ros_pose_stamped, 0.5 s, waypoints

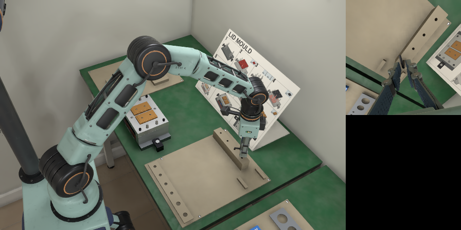R 607 45 91, 4 -2 -100, 49 87 1, 16. Base. Camera 115 -566 1059, 23 64 -73, 94 -33 1
pose: {position: {x: 0.6069, y: 0.0448, z: 0.0910}, orientation: {x: 0.251, y: 0.968, z: -0.002, w: 0.023}}
gripper: {position: 0.0159}
base: {forward: 0.0000, left: 0.0000, turn_left: 0.000}

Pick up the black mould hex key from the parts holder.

pose: {position: {x: 0.6069, y: 0.0447, z: 0.0910}, orientation: {x: 0.251, y: 0.968, z: -0.003, w: 0.023}}
gripper: {position: 0.0000}
base: {forward: 0.0001, left: -0.0001, turn_left: 0.000}
